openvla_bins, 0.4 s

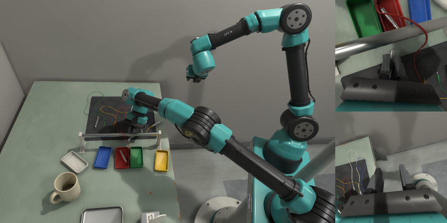R 131 -178 1127, -13 16 98, 99 5 13, 40. L -177 111 1073, -34 93 17, -93 -36 11, 10. Camera 896, 12 -70 -71

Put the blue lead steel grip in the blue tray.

128 128 128 128 128 128 108 126 78 97 120 150 174 1
